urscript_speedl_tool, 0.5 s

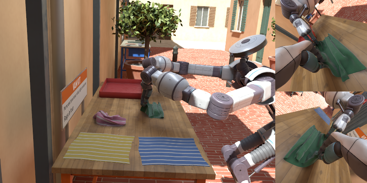R 77 533 1887, -19 98 -3, 0 -3 -100, 0, tips 21 54 151, 30 69 154, 6 67 153. L 68 536 1723, -17 98 3, -1 2 -100, 0, tips 21 -52 152, 30 -69 154, 6 -64 153. Base. Camera 1459, 1 26 97, 100 -4 0

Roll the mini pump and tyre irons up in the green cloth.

speedl(in_tool([0.062, 0.002, -0.034, 0.00, -0.27, -0.02]), a=5) # right
rq_move(255) # right
set_thumb([0.000, 0.000, 0.000]) # right
set_index([0.000, 0.000, 0.000]) # right
set_middle([0.000, 0.000, 0.000]) # right
speedl(in_tool([0.066, 0.000, -0.038, 0.01, -0.27, 0.00]), a=5) # left
rq_move(255) # left
set_thumb([0.000, 0.000, 0.000]) # left
set_index([0.000, 0.000, 0.000]) # left
set_middle([0.000, 0.000, 0.000]) # left
set_base([0.000, 0.000, 0.000])
